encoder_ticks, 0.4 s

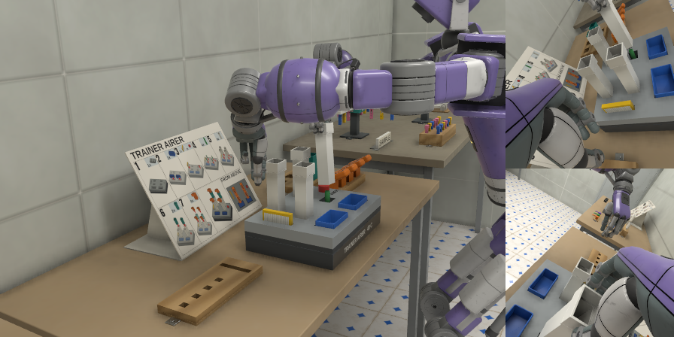R joints 92 31 -53 117 81 -77 7, 423 32 284, -8 13 -99, 33 94 10, 41, tips 15 18 124, 24 74 125, 6 74 125, -10 42 56. L joints 122 63 -96 66 129 -81 -80, 531 367 243, 0 0 -100, -19 98 0, 20, tips 15 -29 124, 23 -64 126, 6 -64 125, -10 -40 66. Torso joints 411. Base. Camera 299 1413 563, 22 -94 -27, -98 -22 -4
3093,2403,1450,3379,2972,1174,2132,41,15,18,124,24,74,125,6,74,125,-10,42,56,3439,2765,954,2801,3515,1130,1142,20,15,-29,124,23,-64,126,6,-64,125,-10,-40,66,411,0,0,2048

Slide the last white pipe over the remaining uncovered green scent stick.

3077,2407,1445,3382,2958,1186,2126,26,18,47,116,23,58,122,5,60,121,-10,42,56,3439,2765,954,2801,3516,1130,1142,20,15,-29,124,23,-64,126,6,-65,126,-10,-40,66,411,0,0,2048
